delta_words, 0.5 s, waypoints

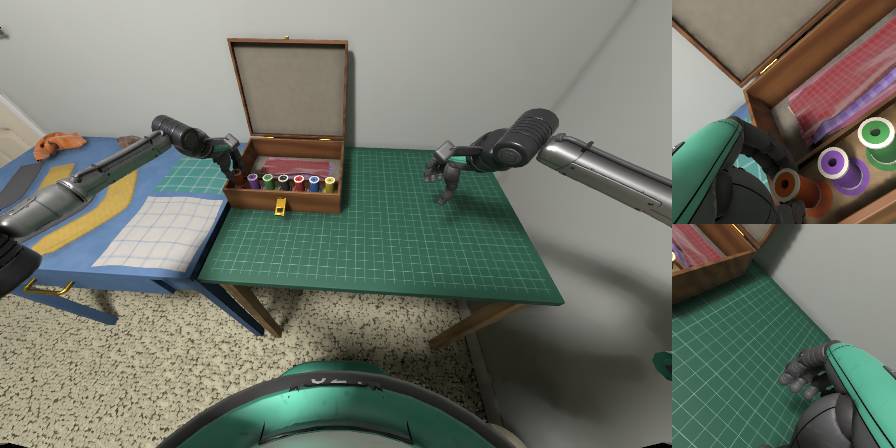R 239 372 395, 0 100 1, -14 -1 99, 60, tips 15 9 124, 21 84 125, 4 85 126, -13 85 122, -28 87 110. L -303 442 533, 0 100 1, -9 1 -100, 21, tips 16 -28 124, 24 -65 126, 6 -62 125, -10 -43 56, -22 -42 51. Base. Head 0 48. Camera 546, 0 79 61, 100 0 0

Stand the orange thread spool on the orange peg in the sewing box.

R left 1 tipaway 0 close 1i500500500m500500500r500500500 L down 10 away 1 close 15t504479494i498513496m500507497r500500500l500500500
